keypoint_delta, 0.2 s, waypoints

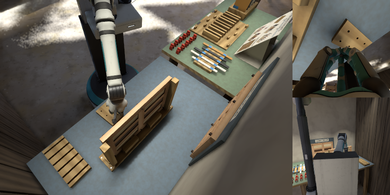R -122 845 448, -9 98 19, -55 -21 81, 7, tips 0 -11 146, 10 -3 147, 7 9 148, -7 9 147, -11 -3 148. Base. Camera 934, 4 85 53, 100 -5 0

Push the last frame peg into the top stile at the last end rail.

R499483517531497517536502505t500510495i483505490m489486489r509487491l518507488
